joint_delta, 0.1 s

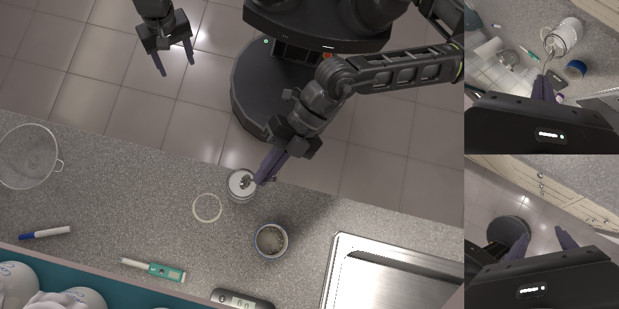R joints 111 19 112 109 -33 73 -32, 432 -329 159, 14 11 -98, 65 -76 0, 66. L joints 23 54 76 97 -103 55 -90, 669 -56 211, 73 -33 -60, 0 88 -48, 2. Torso joints 557. Camera 799 -90 968, -21 -5 -98, -25 97 0

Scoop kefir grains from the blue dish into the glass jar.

L500500500500500500500498
